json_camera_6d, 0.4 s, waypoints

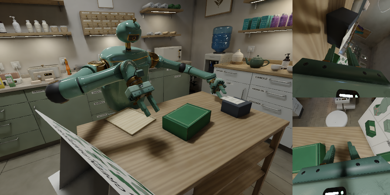R 23 54 543, 51 83 -22, -73 29 -62, 40. L 512 -17 915, 1 66 -75, 9 -75 -65, 36. Camera 444, -5 -92 -38
{"right": {"position": [0.023, 0.054, 0.543], "rotation": [0.448, -0.481, -0.754, -0.731, 0.288, -0.618], "gripper": 0.040}, "left": {"position": [0.512, -0.017, 0.915], "rotation": [0.995, 0.065, 0.069, 0.095, -0.752, -0.652], "gripper": 0.036}}

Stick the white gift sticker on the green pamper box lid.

{"right": {"position": [0.023, 0.054, 0.543], "rotation": [0.448, -0.481, -0.754, -0.731, 0.289, -0.619], "gripper": 0.040}, "left": {"position": [0.518, -0.010, 0.903], "rotation": [0.995, 0.068, 0.070, 0.097, -0.746, -0.659], "gripper": 0.000}}
